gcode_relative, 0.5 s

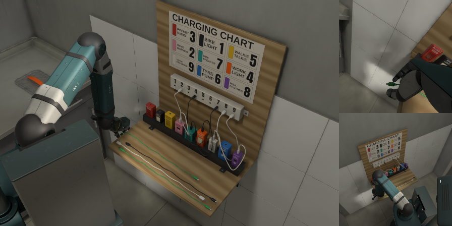R 290 -392 830, 20 4 -98, 21 -98 0, 12, tips 15 27 124, 15 66 125, 6 43 74. Base. Camera -750 114 1989, 59 -45 -67, -61 -79 0

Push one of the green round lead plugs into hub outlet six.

G91 G1 X-3.6 Y-0.6 Z-2.6 A-0.5 B0.5 C-0.1 S12.6
